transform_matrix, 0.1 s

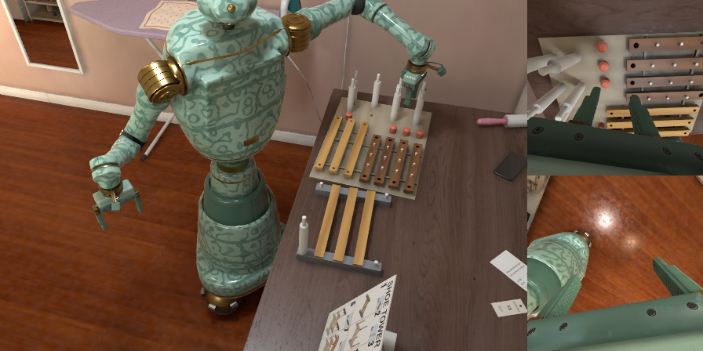R 139 -479 121, 0 0 -100, 0 -100 0, 110. L 285 605 199, 1 -1 -100, 37 -93 2, 45. Base. Camera 1279 -662 1305, -61 38 -70, 55 83 -3
right matrix: 1.000 0.000 0.000 0.139 0.000 -1.000 0.001 -0.479 0.000 -0.001 -1.000 0.121; gripper: 0.110
left matrix: 0.930 0.367 0.010 0.285 0.367 -0.930 -0.013 0.605 0.004 0.016 -1.000 0.199; gripper: 0.045
base: 0.000 0.000 0.000

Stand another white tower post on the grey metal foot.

right matrix: 1.000 0.001 0.000 0.139 0.001 -1.000 0.001 -0.479 0.000 -0.001 -1.000 0.120
left matrix: 0.930 0.368 0.008 0.265 0.368 -0.930 -0.005 0.663 0.006 0.007 -1.000 0.196
